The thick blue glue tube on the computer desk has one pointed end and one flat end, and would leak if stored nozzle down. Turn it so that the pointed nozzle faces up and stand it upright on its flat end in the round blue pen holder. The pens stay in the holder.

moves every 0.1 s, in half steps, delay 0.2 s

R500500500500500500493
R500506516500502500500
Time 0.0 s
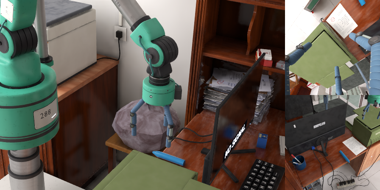C528 R517698548500600500549500587128e436551614

R503518540500506500481
R506532569500510500500
R509544592500512500469
R508554607500512500500
R509558609500512500489
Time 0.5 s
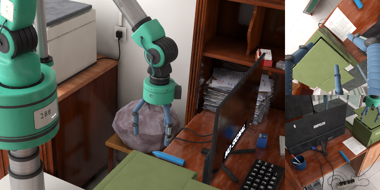C528 R518703558500600500554500584108e436551616

R510558608501512498500
R509560605501512498488
R509560605503512499500
R509562605503512499487
R508568602503512499500
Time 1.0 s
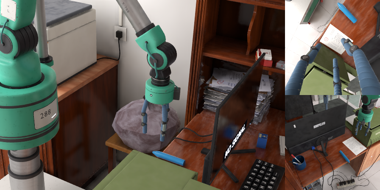C528 R521719586500600499563501578074e441552626

R506572601501512498497
R509574596501514498500
R509578593501516498500
R507586583503520499500
R505596575503526499500
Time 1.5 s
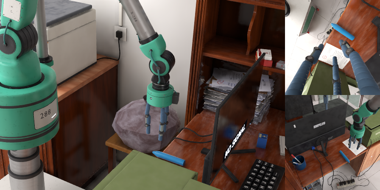C528 R523737612500600499572501570060e451558635

R504590555501528498500
R503576531501526498500
R503546511502518496500
R499520502
R498502499501502498500
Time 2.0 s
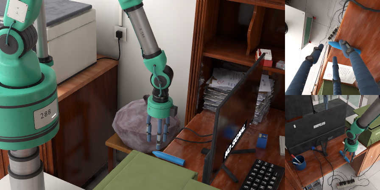C528 R524758626499600499585501552060e464571640

hold
hold
R500512500
R501530498
R501544498
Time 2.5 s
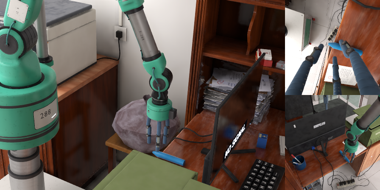C528 R524759626500600500586500551060e466573640

R501544498
R498538499
R500526500500500500460
R500516500500500500460
R502508501500500500460
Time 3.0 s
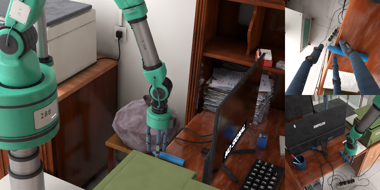C528 R524770626500600500586500551060e471580638

R500504500
R500500500499500497460
R498500499500500500469
R498500499500500500500
hold
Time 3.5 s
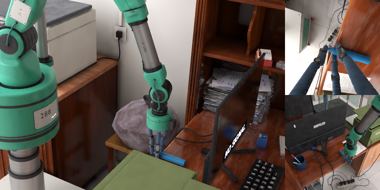C528 R524771626500600500586500551030e472581638

hold
R499480502502502501500
R501456503504504500500
R508428507514512499500
R512414511525522500500
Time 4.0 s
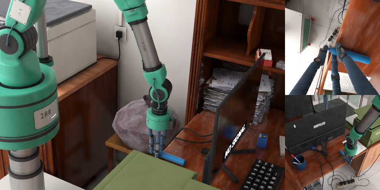C528 R524769626500600501587500550030e472581638

R522404519536532501500
R528402524545538501500
R540408531550540500500
R550412538553542499500
R559420543554542497500
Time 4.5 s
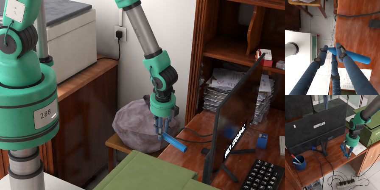C528 R529746630504596527596489525030e461569633

R564428546554544497500
R569436549552544496500
R576442553551544498500
R580450555551544498500
R583456556552544496500
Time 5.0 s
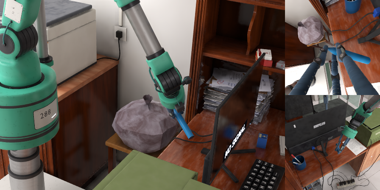C528 R545728642522577561597486482030e458568627

R586462560552544496500
R590468560552544496500
R592476561549544497500
R592480561549544497500
R594484562549544497500
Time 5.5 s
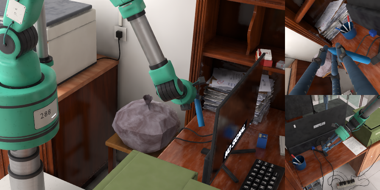C528 R567718657548546575583503444030e464576626

R594490562548544496500
R595494560548544496500
R591500559547544498500
R583502552544540499500
R571504545538534498500
